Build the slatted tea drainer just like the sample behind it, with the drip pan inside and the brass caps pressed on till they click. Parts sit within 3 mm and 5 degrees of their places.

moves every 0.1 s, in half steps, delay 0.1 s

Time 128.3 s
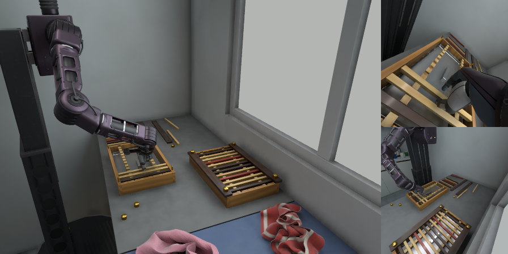C522 R450641482500600500466500594010t513524603i513558605m505537558r492534552l482532548e408563444

Rt500493501m500500502r500500502
R499490498t500492501m500500502r500500502l500500501
R499474498
R497452507t500492501m500500502l500500501
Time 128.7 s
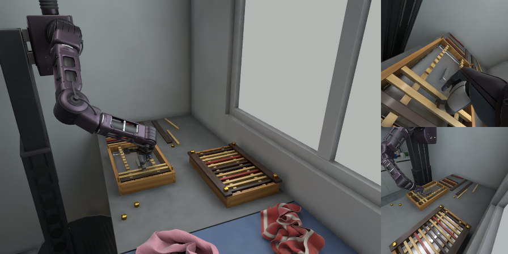C522 R450640482500600500466500594011t513522603i513556605m506537561r492534555l482533549e408563443

R493430525t500494501
R483426552t500503500
R473442580t500506500
R469466598t500507500
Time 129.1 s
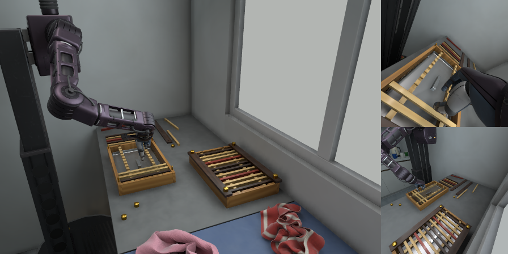C522 R448627488501600499466501594016t513517604i513556605m506537562r492534556l482533550e407557438

R466484607501502502500
R467494606
R467500599
R473500583
